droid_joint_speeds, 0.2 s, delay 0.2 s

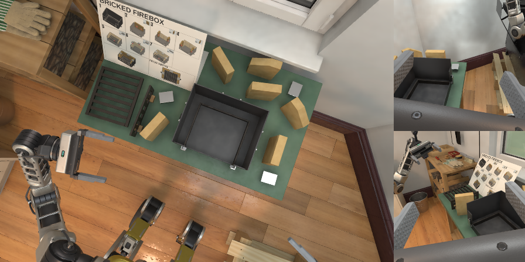R joints 31 37 29 117 -61 94 -28, 351 -243 478, 26 96 -11, 96 -25 13, 110. L joints 7 43 36 120 -55 88 -52, 338 266 412, 30 -94 -13, -93 -26 -27, 110. Torso joints 393. Base. Camera 473 41 1184, 8 6 -100, 50 -86 -1

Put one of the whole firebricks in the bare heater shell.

[0.00, 0.00, 0.00, 0.00, 0.00, 0.00, 0.00, 0.00, 0.00, 0.00, 0.00, 0.00, 0.00, 0.00, 0.00, 0.00, 0.000, 0.000, 0.000, -0.13]
